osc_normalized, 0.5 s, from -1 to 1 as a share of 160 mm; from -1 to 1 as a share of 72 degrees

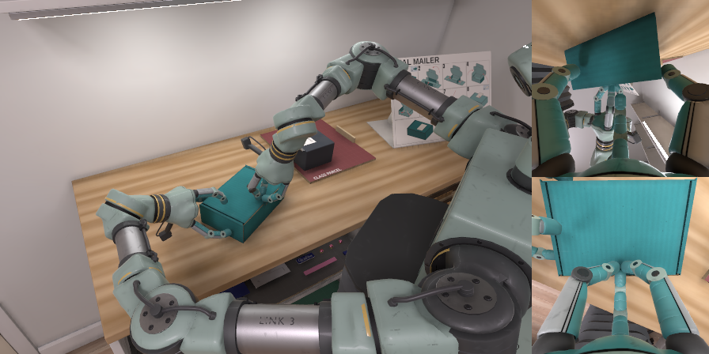R 496 -12 80, 31 2 -95, -42 -89 -16, 3, tips 0 -10 146, 9 5 147, -8 4 146. L 556 82 81, -25 -87 -42, 94 -12 -31, 83, tips 0 69 147, 60 -35 146, -9 -5 147. Base. Camera 117 521 650, 45 -65 -62, -81 -59 3

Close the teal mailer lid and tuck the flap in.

[-0.002, -0.001, 0.003, 0.000, 0.000, 0.000, 0.86, 0.000, -0.025, 0.003, 0.021, 0.011, 0.002, -0.040, 0.021, 0.000, 0.003, 0.010, 0.011, 0.000, 0.000, 0.000, -0.16, 0.000, 0.000, 0.000, 0.000, 0.000, 0.000, 0.000, 0.000, 0.000, 0.000, 0.000, 0.000]
